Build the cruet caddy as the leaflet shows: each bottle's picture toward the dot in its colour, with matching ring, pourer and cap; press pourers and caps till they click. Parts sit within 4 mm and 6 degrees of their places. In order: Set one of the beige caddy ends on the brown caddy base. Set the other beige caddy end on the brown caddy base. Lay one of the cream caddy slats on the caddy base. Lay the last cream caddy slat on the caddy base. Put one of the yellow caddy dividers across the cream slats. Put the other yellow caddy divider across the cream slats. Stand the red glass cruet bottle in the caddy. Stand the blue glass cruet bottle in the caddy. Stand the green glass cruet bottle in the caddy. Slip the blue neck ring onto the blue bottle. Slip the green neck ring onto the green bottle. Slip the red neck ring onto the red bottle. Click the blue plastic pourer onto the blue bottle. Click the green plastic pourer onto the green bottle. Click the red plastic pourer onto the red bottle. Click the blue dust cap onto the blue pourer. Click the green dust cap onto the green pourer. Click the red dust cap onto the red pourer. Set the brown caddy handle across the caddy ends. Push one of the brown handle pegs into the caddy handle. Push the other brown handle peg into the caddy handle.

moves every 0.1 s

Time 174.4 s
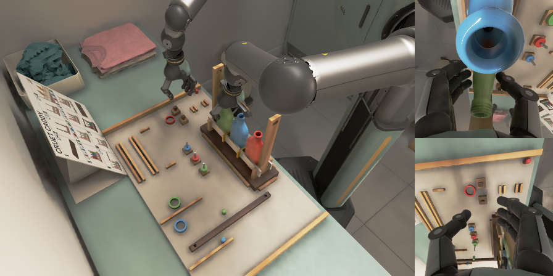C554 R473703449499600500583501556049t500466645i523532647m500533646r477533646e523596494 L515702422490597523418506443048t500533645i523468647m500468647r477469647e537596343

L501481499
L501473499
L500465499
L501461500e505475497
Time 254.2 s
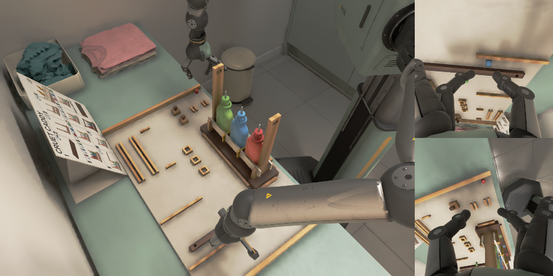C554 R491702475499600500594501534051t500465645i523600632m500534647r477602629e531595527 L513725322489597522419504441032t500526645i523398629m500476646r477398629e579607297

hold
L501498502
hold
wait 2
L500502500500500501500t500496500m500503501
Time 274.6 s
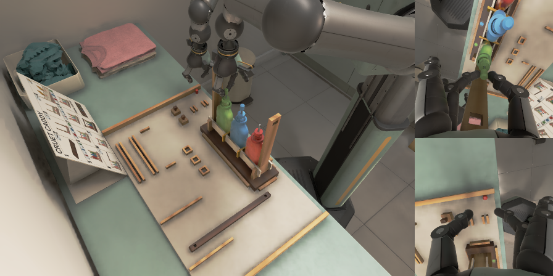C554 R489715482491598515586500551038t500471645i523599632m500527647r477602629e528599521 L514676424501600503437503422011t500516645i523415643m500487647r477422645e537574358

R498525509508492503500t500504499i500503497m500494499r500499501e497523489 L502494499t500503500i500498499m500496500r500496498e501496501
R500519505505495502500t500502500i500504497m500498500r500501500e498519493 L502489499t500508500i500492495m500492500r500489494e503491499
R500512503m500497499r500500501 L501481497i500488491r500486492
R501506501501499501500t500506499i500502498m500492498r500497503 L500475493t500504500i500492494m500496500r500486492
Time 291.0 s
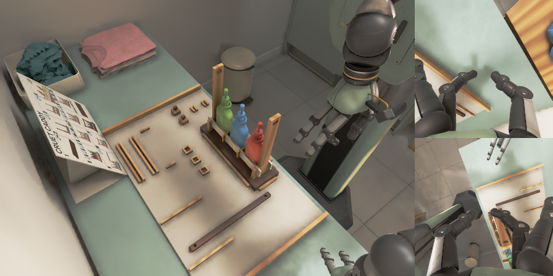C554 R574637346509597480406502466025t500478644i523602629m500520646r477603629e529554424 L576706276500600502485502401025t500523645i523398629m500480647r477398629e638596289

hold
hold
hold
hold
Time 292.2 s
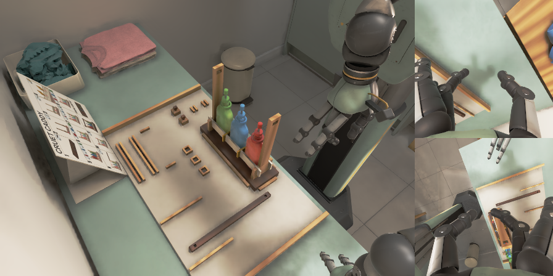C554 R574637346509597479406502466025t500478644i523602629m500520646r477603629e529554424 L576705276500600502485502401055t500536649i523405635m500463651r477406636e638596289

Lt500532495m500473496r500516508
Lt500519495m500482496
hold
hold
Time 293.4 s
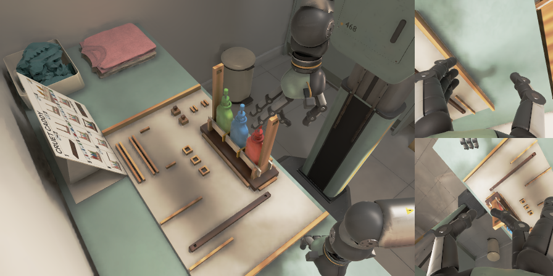C554 R550643364507598484400508505025t500478644i523602629m500520646r477603629e514560442 L568708295500600503504503400097t500560646i523445647m500445647r477445647e632599290

R454512536505522498500e485505534 L487505537500489501500t500493499i500511500m500511500r500512500e482505504
R454511536505522499500e491497535 L487504537501489501500t500492499i500511500m500511500r500511500e479504505
R454510535504522499500e491502533 L487504537501490501500t500492500i500511500m500511500r500512500
R453511535504523500500e490508532 L487504538500490501500t500491500i500511500m500511500r500512500
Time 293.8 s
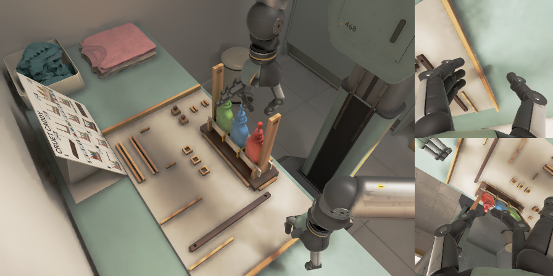C554 R532648378505599488407509535025t500478644i523602629m500520646r477603629e508561458 L563710309498600503518503402079t500553645i523456647m500457647r477457647e625602292

R453512536505523500500e493506529 L487504538500490500500t500490500i500512500m500512500r500512500
R453511535504522500500e497500528 L487504537501489500500t500490500i500512500m500512500r500512500
R453511535504522500500e497502525 L487504537501489501500t500490500i500505500m500505500r500505500
R454511535504523501500e496507523 L487505537501490501500t500490500i500505500m500505500r500505500
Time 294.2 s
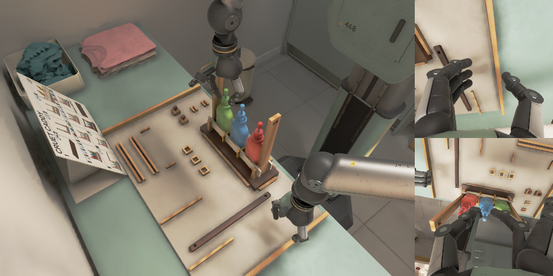C554 R509654395503600494427506568025t500478644i523602629m500520646r477603629e506563472 L556713327498600504536504407053t500542645i523470647m500471647r477471647e615605295

R455511534504522501500e496510520 L487505537501490501500t500489500i500504500
R455511534503521501500e496511518 L488504536500489501500t500488500
R456511533503520501500e497509515 L488504536500490500500t500497499i500503499m500503499r500503499
R461510530503518501500e497509511 L488505534501491500500t500499500i500501500m500501500r500501500
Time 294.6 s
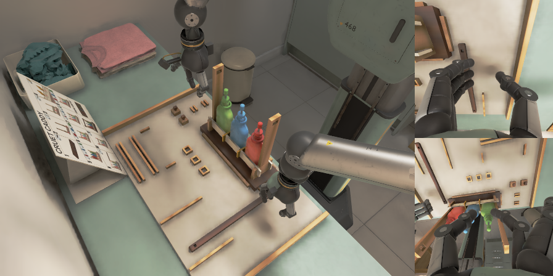C554 R491658408501600497450503586025t500478644i523602629m500520646r477603629e505567481 L551715341497600504549505413041t500532645i523474647m500473647r477474647e604609302

R469508524502513502500 L490507528501492501500t500498500
R477505518501508502500 L493509521501494501500m500501500
R486502511501504501500 L497510513500496501500t500494499i500502499m500503499r500502500
R494501505 L500509506t500498500i500499500m500499500r500499500
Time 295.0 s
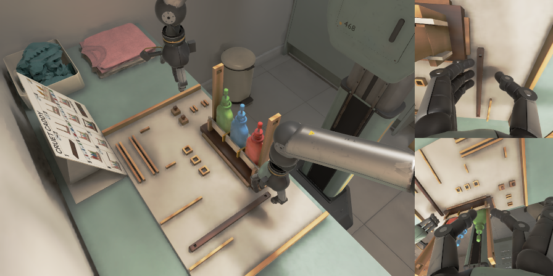C554 R478662419500600500466500594025t500478644i523602629m500520646r477603629e504570485 L546719353496600504558505419036t500529645i523475647m500475647r477475647e598614307

L501507502500499500500t500498500i500499500m500499500r500499500
L501504500r500499500
L501502500
hold
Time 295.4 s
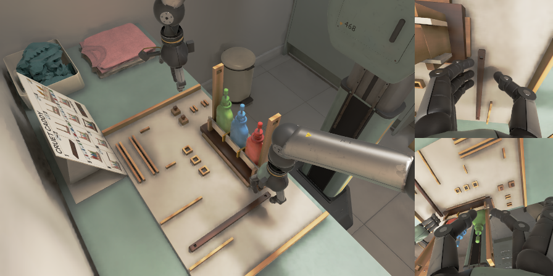C554 R477662419500600500466500594025t500478644i523602629m500520646r477603629e504570485 L546721353497600504559505420035t500528645i523474647m500474647r477474647e597616308

hold
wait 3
R502498499 L502499499
hold
L502499499
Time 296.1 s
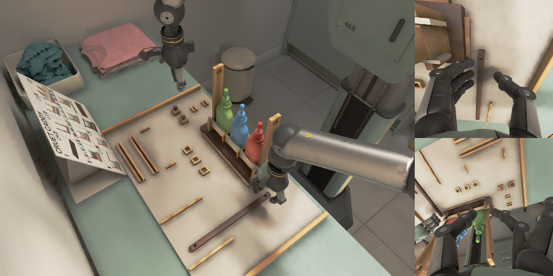C554 R477662419500600500466500594025t500478644i523602629m500520646r477603629e504570485 L547721353497600504559505419035t500527645i523474647m500474647r477474647e597616307

R502499500
hold
L501500500
L502504501501500500500
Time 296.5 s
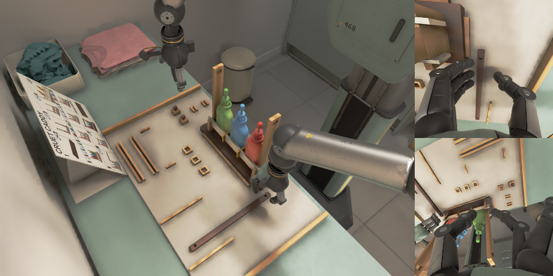C554 R477662419500600500466500594025t500478644i523602629m500520646r477603629e504570485 L547722353496600504559505419035t500527645i523474647m500474647r477474647e597616307

L503508502
L504514503500500499500
L503519504500500499500
L502519503
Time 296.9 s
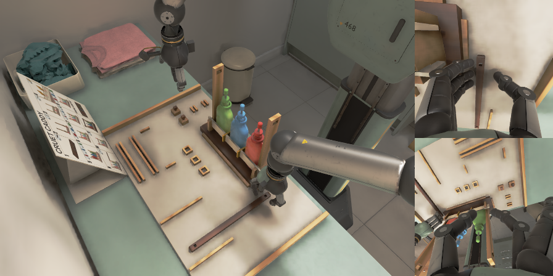C554 R477662419500600500466500594025t500478644i523602629m500520646r477603629e504570485 L548729354498600505559505419035t500527645i523474647m500474647r477474647e597620309

L502515502
L502510501
L502506500
L503502496
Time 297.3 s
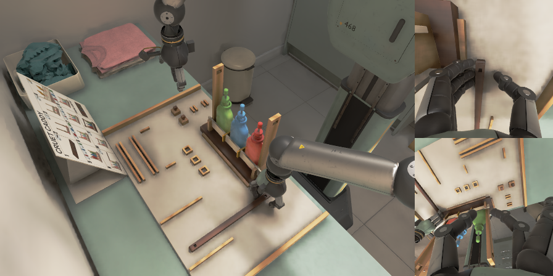C554 R477662419500600500466500594025t500478644i523602629m500520646r477603629e504570485 L548733354498600505559505419035t500527645i523474647m500474647r477474647e597623310

L505500494
L504500496
L502501499t500499500i500502500m500502500r500502500
L501503501t500495500i500501500m500501500r500501500
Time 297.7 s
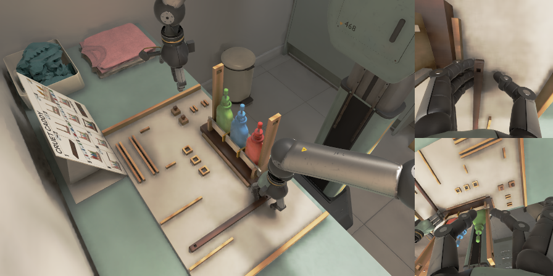C554 R477662419500600500466500594025t500478644i523602629m500520646r477603629e504570485 L549734353498600505559505419035t500527645i523474647m500474647r477474647e598623309

L500504501t500492500m500501500
Lt500489500m500499500
L501500501t500491500m500501500
L501500501501500500500t500494498i500505499m500505499r500505499
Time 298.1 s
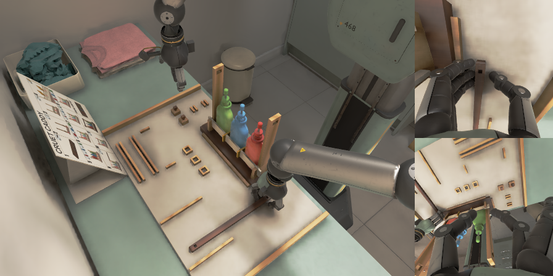C554 R477662419500600500466500594025t500478644i523602629m500520646r477603629e504570485 L549735353498600504559505419025t500518645i523475647m500475647r477475647e598624310

Lt500487494i500511498m500511498r500511498
Lt500479489i500517496m500516496r500516496
Lt500479489i500515496m500515496r500515496
Lm500513496r500514496
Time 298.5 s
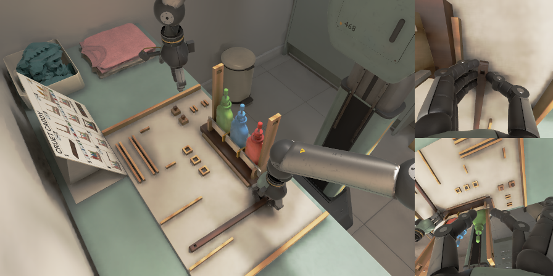C554 R477662419500600500466500594025t500478644i523602629m500520646r477603629e504570485 L549735353498600505559505419012t500512642i523483646m500483646r477482646e598624309

R502499500 Lt500481490
Lt500480490
L502498500
L502494500
L501489500
L501483500e498488498
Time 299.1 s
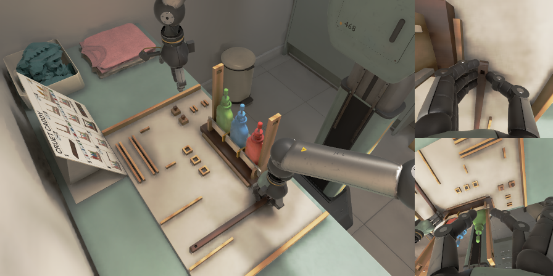C554 R477662419500600500466500594025t500478644i523602629m500520646r477603629e504570485 L549733353498600505559506420012t500512642i523483646m500482646r477482646e598623309

L501479499
L501482499
L501487500
L502493500
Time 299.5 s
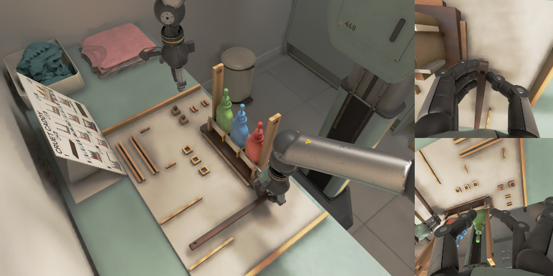C554 R477662419500600500466500594025t500478644i523602629m500520646r477603629e504570485 L549726353498600505559506419012t500512642i523483646m500482646r477482646e598618307

hold
hold
hold
L504494497499503500500
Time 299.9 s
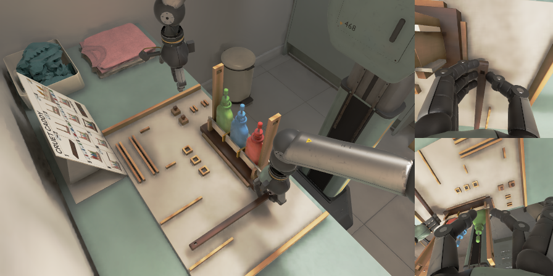C554 R477662419500600500466500594025t500478644i523602629m500520646r477603629e504570485 L549725353498600505559505420012t500512642i523483646m500482646r477482646e598618307

L509488492499508500500
L515480486500514500500
L521473481501519500500
L526465476501523499500
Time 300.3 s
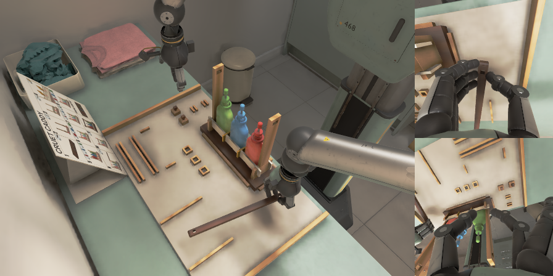C554 R477662419500600500466500594025t500478644i523602629m500520646r477603629e504570485 L554717348499600506542506410012t500512642i523483646m500482646r477482646e604611302

L529460472500527499500
Re499502497 L530458471501529499500t500481491i500512496r500514495e534466482
L530459472501529499500e536467485
L531458472501529499500e538469488
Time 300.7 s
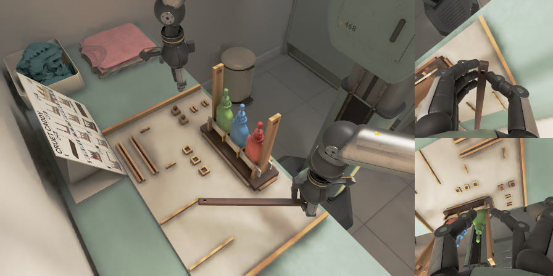C554 R477662419500600500466500594025t500478644i523602629m500520646r477603629e504570485 L568697334502600507495507400012t500512642i523483646m500483646r477482646e620597293

L531458472502528499500e539466492
L530459471502528499500e540465495
L530458471502528499500e539467499
L530458472502528499500e538471502
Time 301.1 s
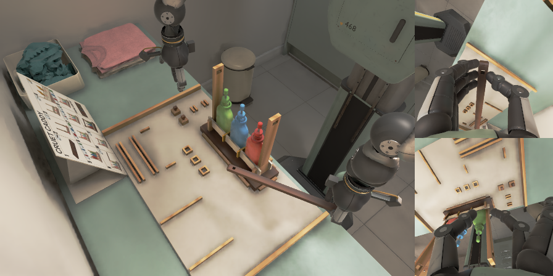C554 R477662419500600500466500594025t500478644i523602629m500520646r477603629e504571485 L581678322505600509454510412012t500513643i523483646m500483646r477482646e639582291

L530458473502528499500e538477503
L526463477502525499500e529478506
L520469483502521499500e520481506
L512477491502516499500e509487505
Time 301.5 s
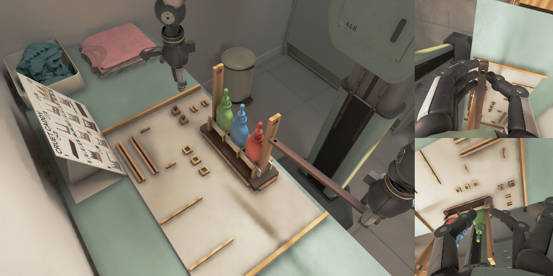C554 R478662419500600500466500594025t500478644i523602629m500520646r477603629e504571485 L591664313507599510426512434012t500513643i523483646m500483646r477482646e654573292

L505484498501510499500e501488505
L500492502500505499500e495489504
L498497504e493491503
L499499504e494494502
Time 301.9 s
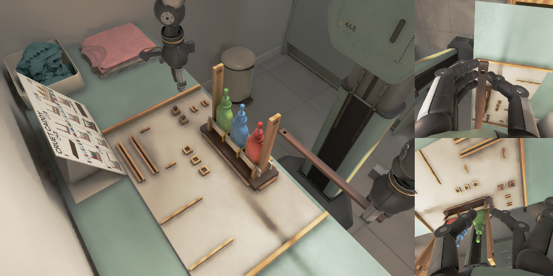C554 R477662419500600500466500594025t500478644i523602629m500520646r477603629e504571485 L591661313509599510421513440012t500513643i523483646m500483646r477482646e654569294

hold
L501499501
hold
hold
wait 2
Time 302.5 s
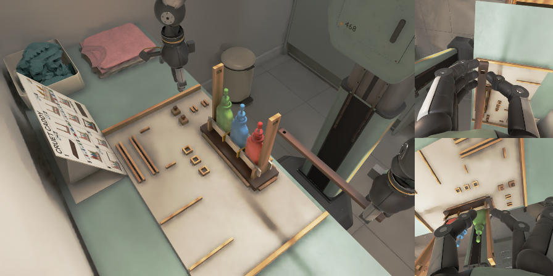C554 R477662418500600500466500594025t500478644i523602629m500520646r477603629e504571485 L591661314509599510421513440012t500513643i523483646m500483646r477482646e654568294

L500499502
hold
hold
hold
L500499502500500501500
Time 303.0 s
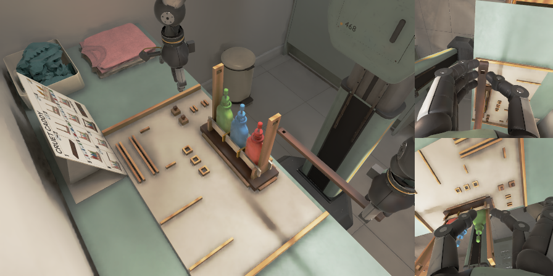C554 R477662419500600500466500594025t500478644i523602629m500520646r477603629e504571485 L590661314509599510421513440012t500513643i523483646m500483646r477482646e653568294

L499499503500500502500
L498499504
L497499504500501502500
L497498504500501502500
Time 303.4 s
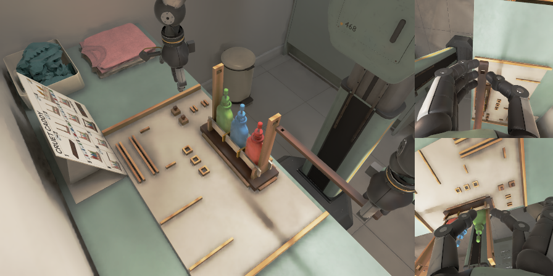C554 R478662419500600500466500594025t500478644i523602629m500520646r477603629e504571485 L589661315507599510421511440012t500513643i523483646m500483646r477482646e654568294

L497498504500501502500
L497499504500500502500
L498499505
L498499505
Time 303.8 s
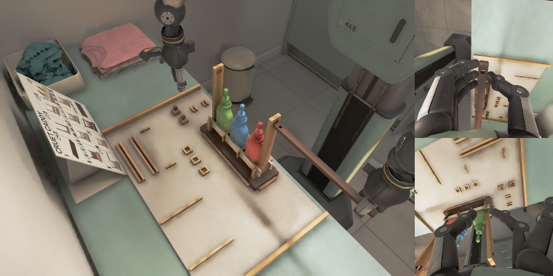C554 R477662419500600500466500594025t500478644i523602629m500520646r477603629e504571485 L588661316505599509420509440012t500513643i523483646m500483646r477482646e653568294

L498499505
L498499505
L498499505
L498499505
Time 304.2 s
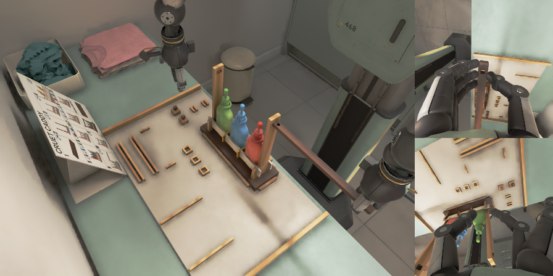C554 R477662419500600500466500594025t500478644i523602629m500520646r477603629e504571485 L586660318505599509420509440012t500513643i523483646m500483646r477482646e652568295

L498499505
L498499505
L498499504
L499499503
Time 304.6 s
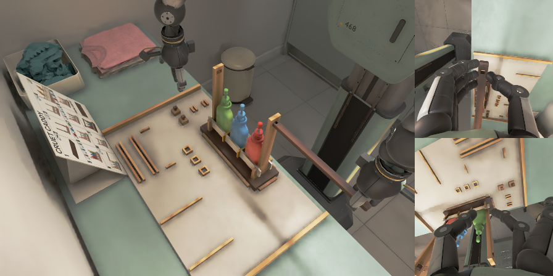C554 R477662419500600500466500594025t500478644i523602629m500520646r477603629e504571485 L585660320505599509420509440012t500513643i523483646m500483646r477482646e650567295

L500499502
hold
hold
L499499504
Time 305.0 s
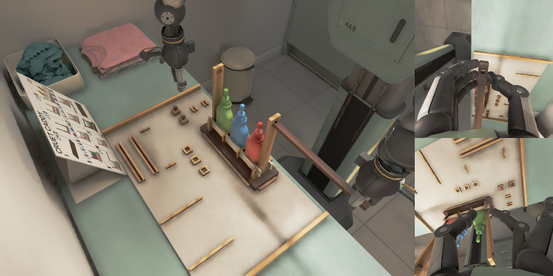C554 R477662419500600500466500594025t500478644i523602629m500520646r477603629e504571485 L585660320505599509420509440012t500513643i523483646m500483646r477482646e649567295

L497499507
L493499512
L489499516
L486499521
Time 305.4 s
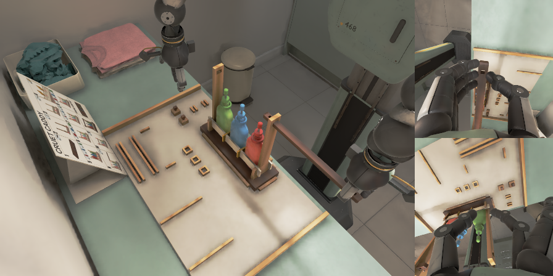C554 R478662419500600500466500594025t500478644i523602629m500520646r477603629e504571485 L582660325505599509420509440012t500513643i523483646m500483646r477482646e645566296

L484499524t500481491r500514494e475492506
L484498524501500501500e476492507
L484498524
L484499524
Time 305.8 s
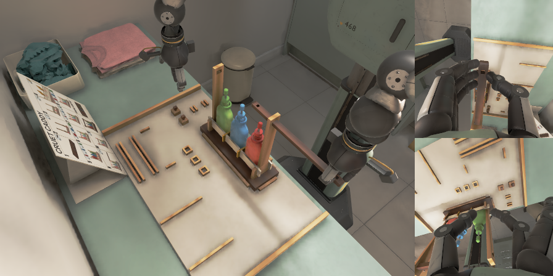C554 R477662419500600500466500594025t500478644i523602629m500520646r477603629e504571485 L573660337505599510420510440012t500513643i523484646m500483646r477483646e634563298

L484499524
L484498524
L484498524
L484498524
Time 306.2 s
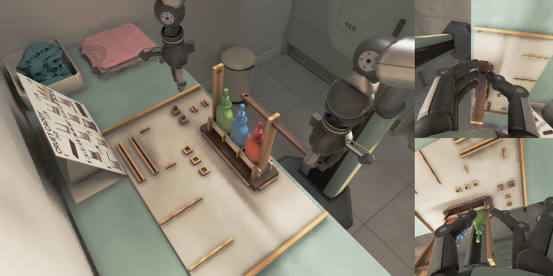C554 R477662419500600500466500594025t500478644i523602629m500520646r477603629e504571485 L567659346505599510420510440012t500513643i523484646m500483646r477483646e623561302

L485499524e475496513
L485499524
L484498524
L484498524
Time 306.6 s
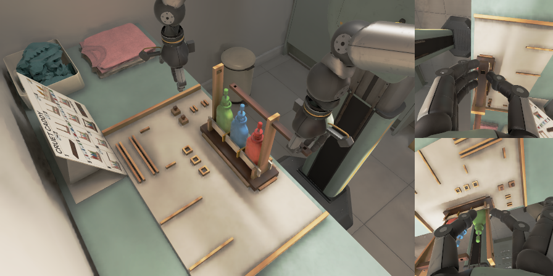C554 R477662419500600500466500594025t500478644i523602629m500520646r477603629e504570485 L558659357505599510420510440012t500513643i523484646m500483646r477483646e612560308

L485498523501500501500
L487499521
L489498518
L493499512500500501500
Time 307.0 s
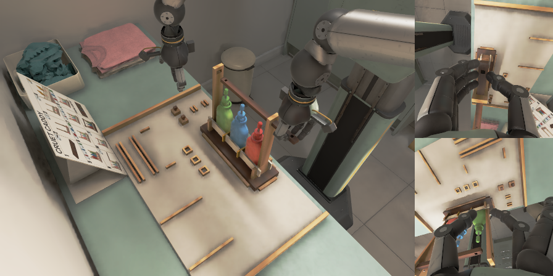C554 R477662419500600500466500594025t500478644i523602629m500520646r477603629e504570485 L553659365505599510420510440012t500513643i523484646m500483646r477484645e603560314

L496499508
hold
L500500500t500480490i500512496m500513496r500510497
hold
